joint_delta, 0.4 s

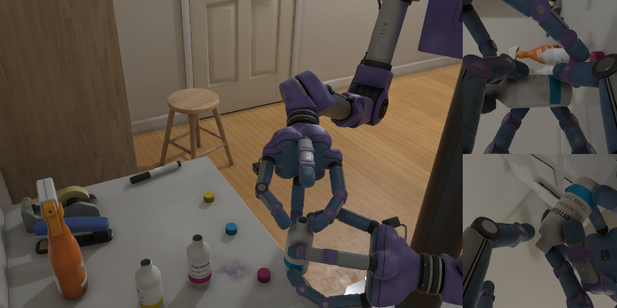R joints 18 -1 100 50 -67 -103, 767 -132 168, 81 45 -37, -49 87 -1, 27, tips 0 -23 178, 120 0 175, 0 24 178, -120 0 175. L joints 37 -11 47 102 -73 -30, 766 -126 104, 34 -94 -3, -67 -22 -70, 53, tips 0 36 178, 35 3 177, -3 -37 178, -38 -3 177. Camera 1252 100 623, -68 -51 -53, -60 80 -1

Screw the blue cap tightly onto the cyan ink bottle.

R507503506502472520511t500494500i524500484m500505501r476500484 L500500500501500499485t500481491i476495488m505528486r527507487
